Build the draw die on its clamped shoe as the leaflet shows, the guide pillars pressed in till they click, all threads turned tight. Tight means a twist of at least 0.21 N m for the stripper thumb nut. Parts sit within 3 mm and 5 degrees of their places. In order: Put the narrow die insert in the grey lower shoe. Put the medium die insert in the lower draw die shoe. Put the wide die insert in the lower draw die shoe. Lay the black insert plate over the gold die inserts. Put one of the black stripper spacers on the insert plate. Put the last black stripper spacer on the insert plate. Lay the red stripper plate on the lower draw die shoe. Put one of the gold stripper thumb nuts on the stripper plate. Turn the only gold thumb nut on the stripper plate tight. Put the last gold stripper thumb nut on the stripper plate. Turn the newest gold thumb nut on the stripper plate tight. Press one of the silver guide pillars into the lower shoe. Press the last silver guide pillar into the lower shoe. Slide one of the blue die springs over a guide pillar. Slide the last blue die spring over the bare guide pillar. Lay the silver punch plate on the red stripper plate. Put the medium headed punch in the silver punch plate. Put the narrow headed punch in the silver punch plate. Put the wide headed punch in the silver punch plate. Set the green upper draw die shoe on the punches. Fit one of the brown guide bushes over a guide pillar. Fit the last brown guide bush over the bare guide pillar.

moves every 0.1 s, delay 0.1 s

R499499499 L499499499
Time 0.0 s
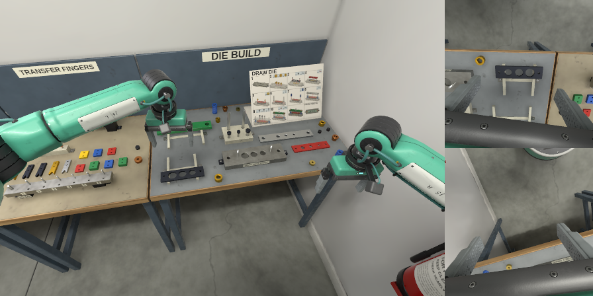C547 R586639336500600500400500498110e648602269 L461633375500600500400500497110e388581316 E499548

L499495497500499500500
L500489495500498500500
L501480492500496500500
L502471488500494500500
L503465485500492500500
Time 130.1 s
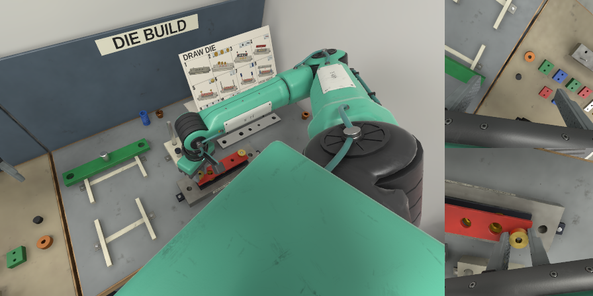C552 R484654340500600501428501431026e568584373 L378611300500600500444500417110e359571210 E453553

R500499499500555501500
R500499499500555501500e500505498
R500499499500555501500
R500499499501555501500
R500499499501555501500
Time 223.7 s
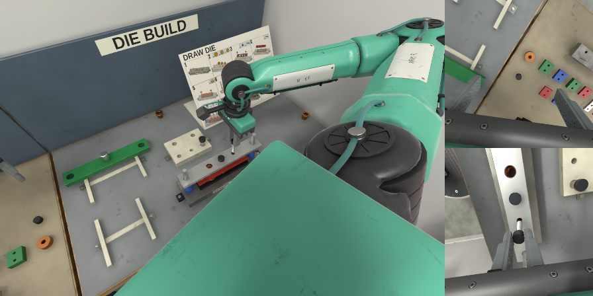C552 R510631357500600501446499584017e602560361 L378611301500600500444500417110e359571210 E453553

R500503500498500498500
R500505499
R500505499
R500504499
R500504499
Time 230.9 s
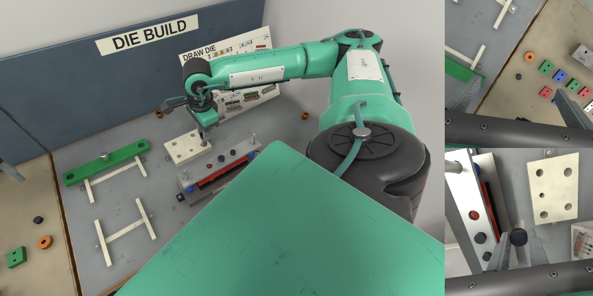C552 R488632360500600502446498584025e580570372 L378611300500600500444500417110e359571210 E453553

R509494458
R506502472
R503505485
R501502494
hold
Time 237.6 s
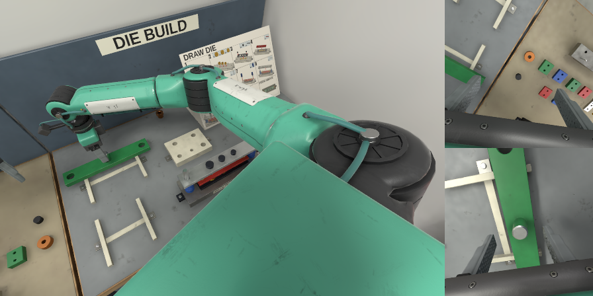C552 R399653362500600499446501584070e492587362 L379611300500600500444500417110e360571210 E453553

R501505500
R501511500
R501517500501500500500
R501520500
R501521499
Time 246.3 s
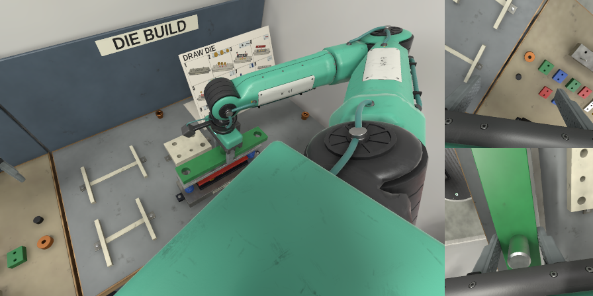C552 R503635348502600504446498584052e591567368 L378611301500600500444500417110e359571210 E453553

R500497499500500500500
R500497499499500499500
hold
hold
hold
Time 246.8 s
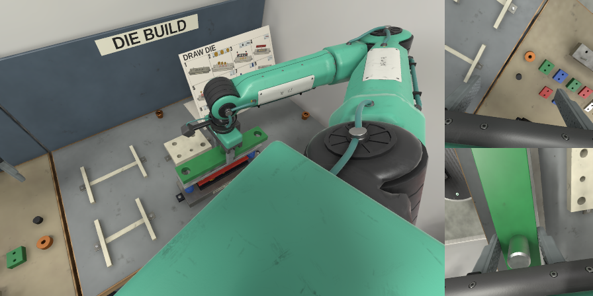C552 R503635348502600503446499584052e591567367 L378611300500600500444500417110e359571210 E453553

hold
hold
R500498498499500500500
hold
R500499498
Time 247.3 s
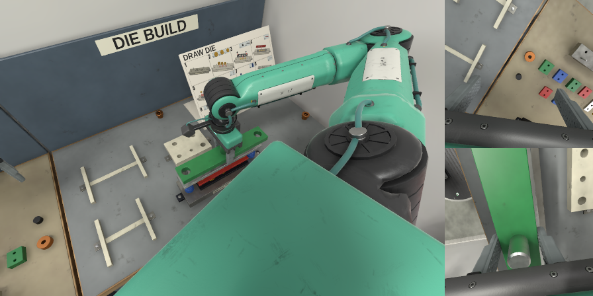C552 R503635348503600503446499584052e591567367 L378611300500600500444500417110e359571210 E453553

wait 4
R501500499
R501499498
R501499497
R500499497
hold
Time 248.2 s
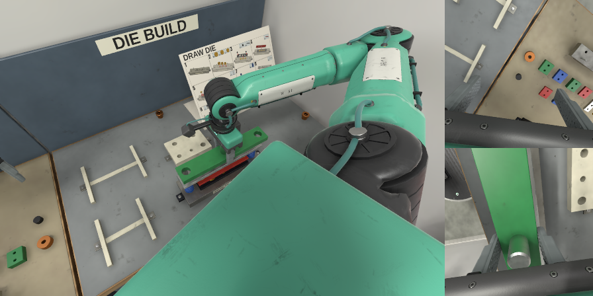C552 R503635348502600503446499584052e591567367 L378611300500600500444500417110e359571210 E453553

R499499498
R498499498
hold
R499499500
hold
R499499501
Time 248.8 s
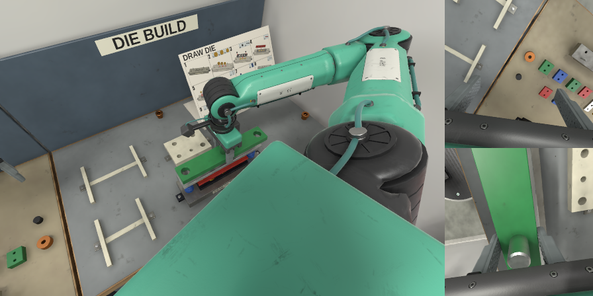C552 R502635348503600502446499584052e590567367 L378611301500600500444500417110e359571210 E453553

R500499501
R501499501
R502499500
R503499499
R504499498
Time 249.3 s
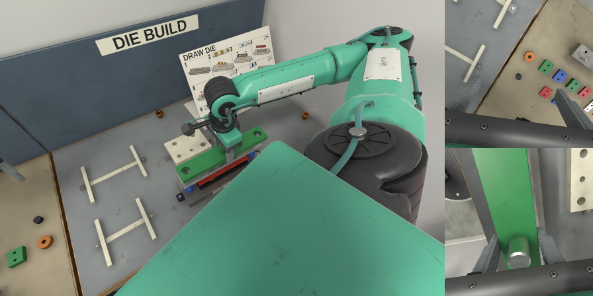C552 R503635348502600502446499584052e591567367 L378611301500600500444500417110e359571210 E453553

R504499497
R502499496
R501499496
R500499496
R499499495
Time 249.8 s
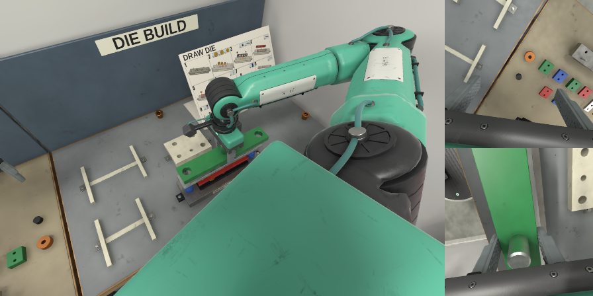C552 R503635348502600503446499584052e592567367 L378611300500600500444500417110e359571210 E453553

R497499496
R497499497
R497499498
R497499499
R497499500
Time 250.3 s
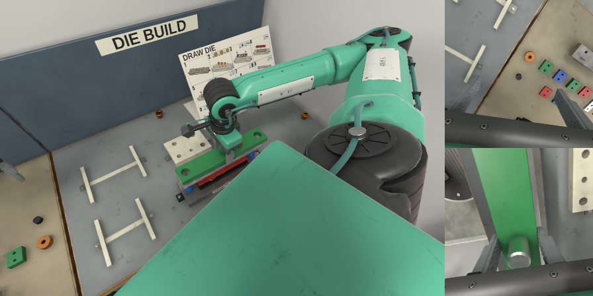C552 R502635347502600502446499584052e590568367 L378611301500600500444500417110e359571210 E453553

R497499501
R498499501
R499499502
R500499502
hold
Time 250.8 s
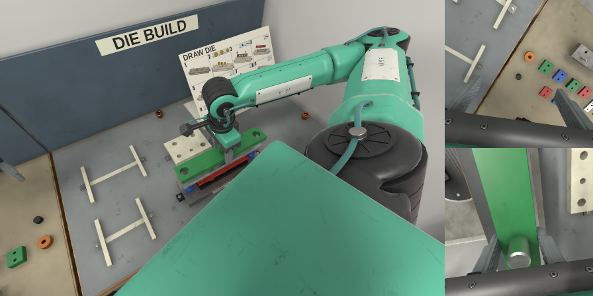C552 R502635348502600502446500584052e590568368 L378611301500600500444500417110e359571210 E453553

R501499501
R502499501
R503499501
R503499500
R503499500
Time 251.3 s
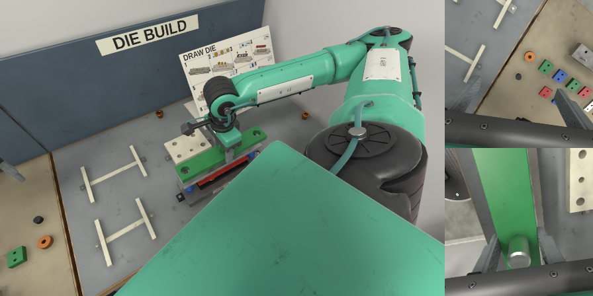C552 R502635349502600502446499584052e591567367 L378611301500600500444500417110e359571210 E453553

R504499499
hold
R503499498
R503499497
R502499497
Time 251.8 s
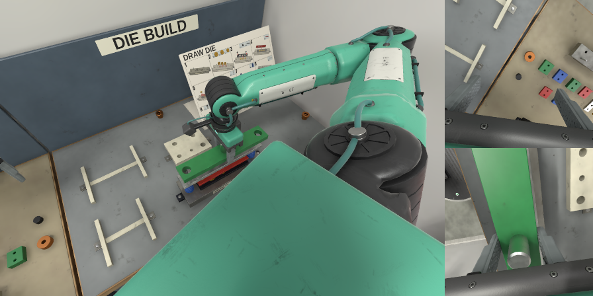C552 R503635349502600503446499584052e592567366 L378611300500600500444500417110e359571210 E453553

R501499497
R501499496
hold
R501499495
hold
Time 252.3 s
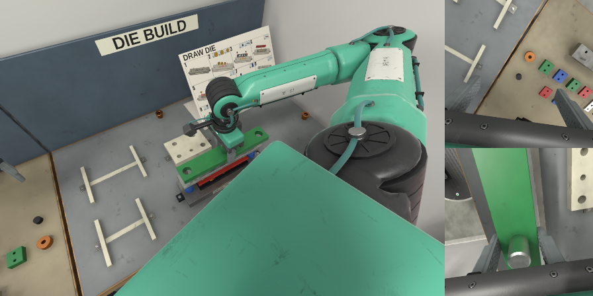C552 R504635348502600503446499584052e592567366 L378611300500600500444500417110e359571210 E453553

R500499496
R499499496
hold
R498499497
R498499497
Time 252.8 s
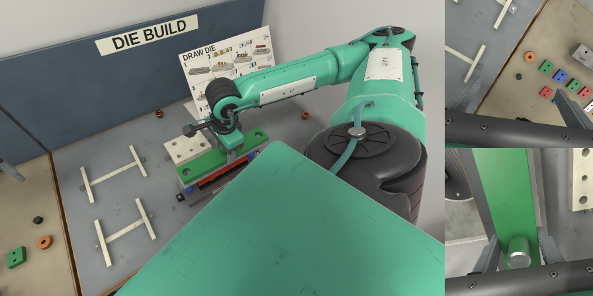C552 R503635347502600502446499584052e591567367 L378611300500600500444500417110e359571210 E453553

R497499497
hold
R498499499
R498499499
R497499499
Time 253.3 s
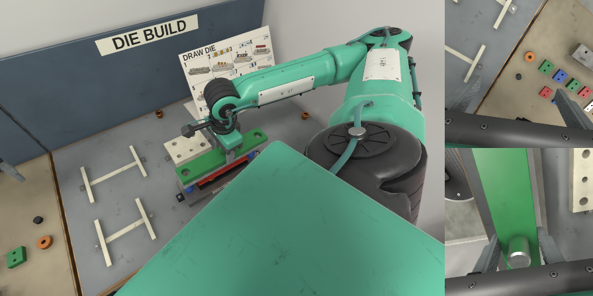C552 R502635347502600502446499584052e590568367 L378611301500600500444500417110e359571210 E453553

R497499500
R497499501
R498498501
R499498501
R499499501
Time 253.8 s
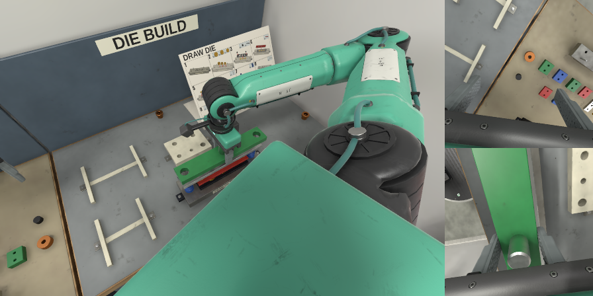C552 R502635348502600502446500584052e590568368 L378611301500600500444500417110e359571210 E453553

hold
R501499500
hold
R501499501
hold
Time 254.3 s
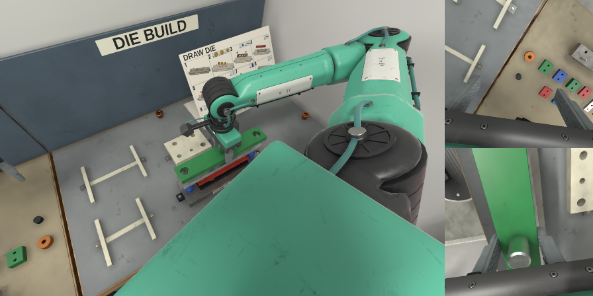C552 R502635348502600502446499584052e590568368 L378611301500600500444500417110e359571210 E453553

R502499502
hold
R503499500
hold
hold
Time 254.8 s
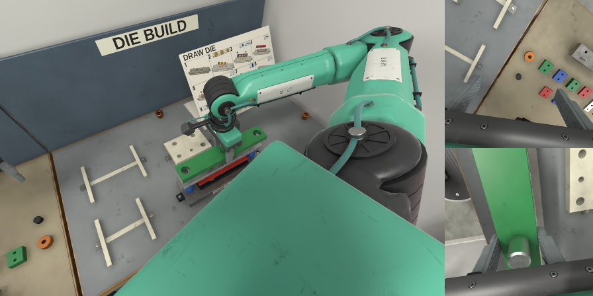C552 R503635349502600502446499584052e591567367 L378611301500600500444500417110e359571210 E453553

R503499498
R504499498
hold
R503499497
hold
R501499497
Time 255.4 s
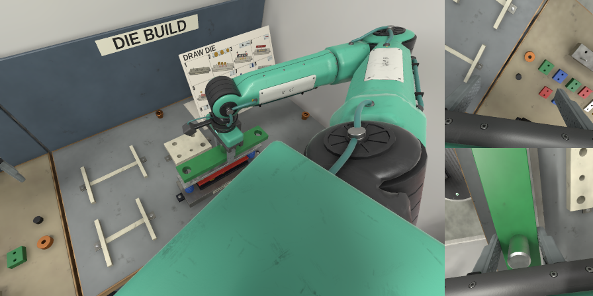C552 R503635349502600503446499584052e592567366 L378611300500600500444500417110e359571210 E453553

R501499496
R500499496
R500499496
R499499495
R498499495
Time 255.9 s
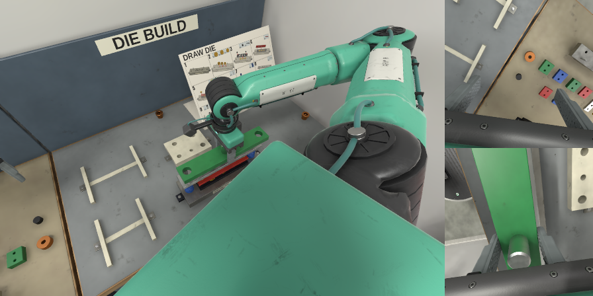C552 R503635348502600503446499584052e592567366 L378611300500600500444500417110e359571210 E453553

hold
R498499498
R497499499
R497499500
R498499501
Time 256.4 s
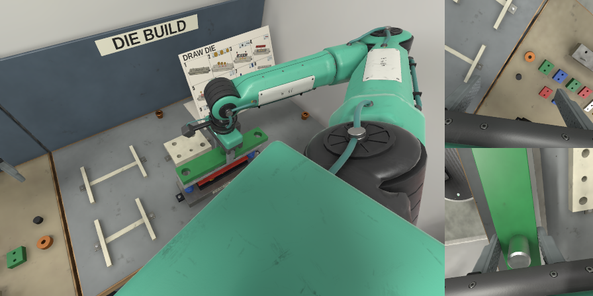C552 R502635347502600502446499584052e590568367 L378611301500600500444500417110e359571210 E453553

R499499502
R499499501500502500500
R500499500
R501499500500499500500
R502499499500497500500
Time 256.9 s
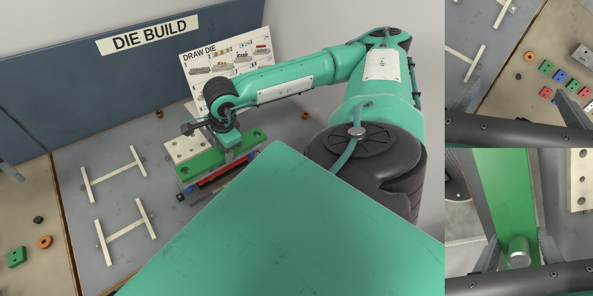C552 R502635348502600502447499585052e591568367 L378611301500600500444500417110e359571210 E453553

R503499498
hold
hold
R501499498500501500500
R501499498500503500500
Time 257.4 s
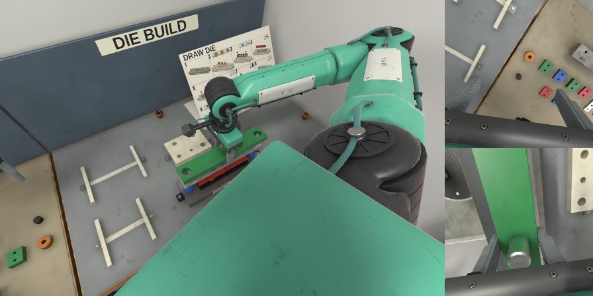C552 R503635348502600503445499584052e591567367 L378611301500600500444500417110e359571210 E453553

R501499499
hold
R500499499
R499499499
hold
hold
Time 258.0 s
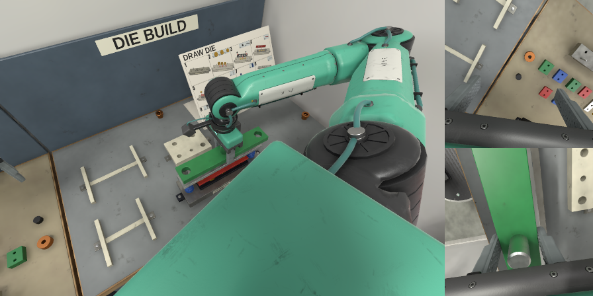C552 R503635348502600502447499585052e591567367 L378611301500600500444500417110e359571210 E453553

R499499498
R498499499
hold
R498499498500499500500
R498499499500497500500
R499499499
